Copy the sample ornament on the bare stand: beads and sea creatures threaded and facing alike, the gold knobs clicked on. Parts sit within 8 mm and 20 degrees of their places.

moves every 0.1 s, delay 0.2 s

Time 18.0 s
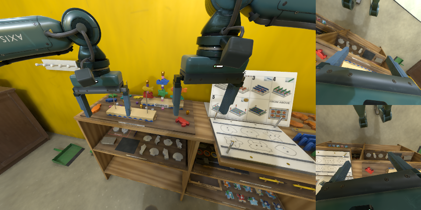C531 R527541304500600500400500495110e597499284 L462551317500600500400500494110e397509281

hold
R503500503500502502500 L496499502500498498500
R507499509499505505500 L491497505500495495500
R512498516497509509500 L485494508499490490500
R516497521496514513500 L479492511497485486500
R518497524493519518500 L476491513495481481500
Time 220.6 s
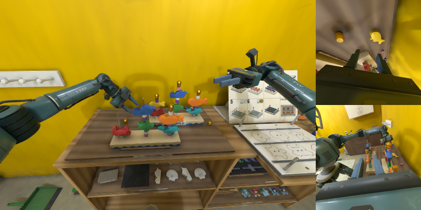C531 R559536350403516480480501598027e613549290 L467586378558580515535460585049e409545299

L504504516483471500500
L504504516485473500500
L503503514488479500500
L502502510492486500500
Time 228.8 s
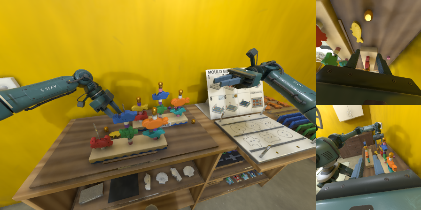C531 R559536350403516480480501598027e613549290 L452582354550587501497500600049e391538286

L501493501503504500497
L503486503506509500500
L505478505511515500497
L505474506515520500500
L505471507519524501497
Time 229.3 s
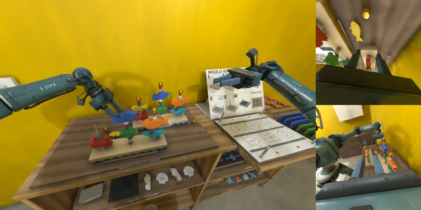C531 R559536350403516480480501598027e613549290 L452579355550587502503496600046e391537287

L506471507521526501500
L506473506521527502497
L504476506521527503500
L504476506521527503497
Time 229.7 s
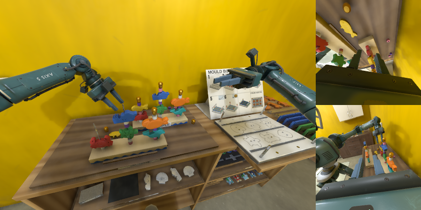C531 R559536350403516480480501598027e613549290 L454567358551586508535471589040e393534288

L505477506521527503500
L505477506521527504500
L504478506521527505500
L504478506522527505500
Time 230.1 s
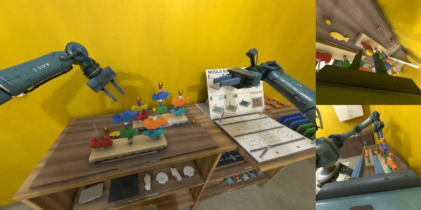C531 R559536350403516480480501598027e613549290 L456557360551585514566451557034e395532289

L504478506522527505500
L504477505521527506497
L505478506521526507497
L507480508522526507500
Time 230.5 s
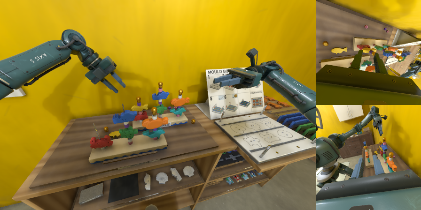C531 R559536350403516480480501598027e613549290 L458548363552583520584446510034e397530290

L507482509522526507500
L509485512522526508500
L513488515521526509500
L517493520521525509500
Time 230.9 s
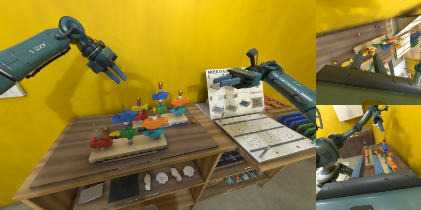C531 R559536350403516480480501598027e613549290 L460539366552582526583459462031e400527292

L519499523521524509500
L520512524518520508500
L520525524513515506500
L516539520507508503500
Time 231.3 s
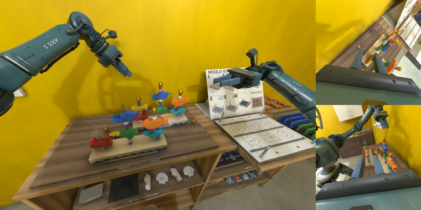C531 R559536350403516480480501598027e613549290 L466536373552580530569483429031e408526296

L512548514503503501500
L509553510
L508553510
L508554510
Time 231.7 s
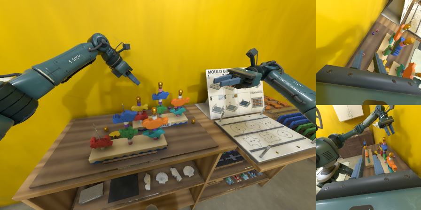C531 R559536350403516480480501598027e613549290 L474551382552579533555500416031e413533300

L509552510e506521504
L508548509
L507541507
L505532505
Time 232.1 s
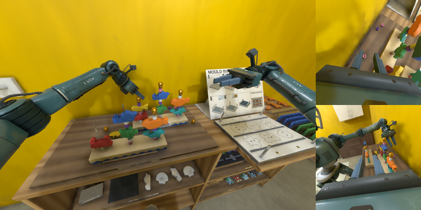C531 R559537350403516480480501598027e613549290 L477574386552579534555500416031e415544302

L503521504
L502510502
L501503501
hold
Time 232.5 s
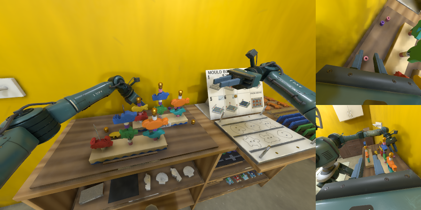C531 R559537350403516480480501598027e613549290 L480588388552579534555500416031e418550303

hold
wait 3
L499508500
L498516499
L498522499
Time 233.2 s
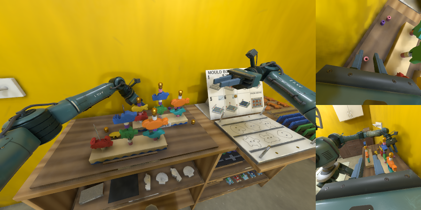C531 R559537350403516480480501598027e613549290 L480589389552579534555500416031e418551303

L499521500
L500519500
L500513500
L500507500
